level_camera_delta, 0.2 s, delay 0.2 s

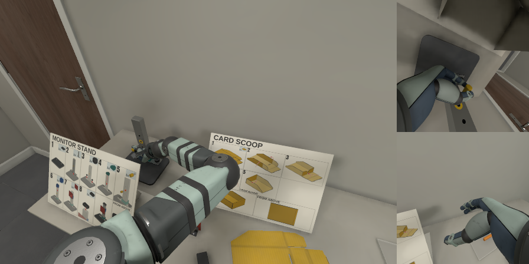R 505 353 200, -29 70 65, 91 0 40, 67, tips 13 -1 105, 20 79 106, 5 79 105, -8 34 55. L -283 558 565, -80 1 61, 0 -100 1, 5, tips 13 -27 105, 13 -51 105, 6 -38 52, -8 -36 47. Base. Head 40 39. Camera 702, 0 63 78, 100 0 0

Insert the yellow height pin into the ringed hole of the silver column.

R500500500500500500501t500500500i500500500m500500500r500500500 L501499503501500500495t501492498i501509497m500500500r500500500 B500500500 E499500
